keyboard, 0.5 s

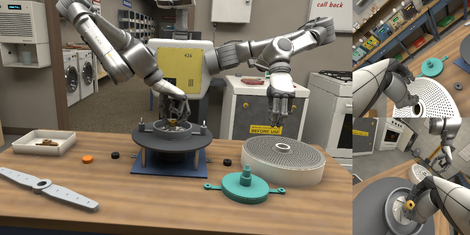R -2 283 833, 0 100 0, 99 0 10, 25, tips 15 30 134, 26 70 135, 7 71 135, -11 47 60. L 316 252 784, 0 100 0, 6 0 100, 39, tips 14 -23 134, 26 -78 135, 7 -78 135, -11 -43 71. Base. Camera 1245, 1 31 95, 100 -4 0

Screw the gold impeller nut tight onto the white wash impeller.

R> d1 s1 k1 q54 z16 thumb -1 -7 0 index -1 7 0 middle 0 6 0 ring 0 -3 10
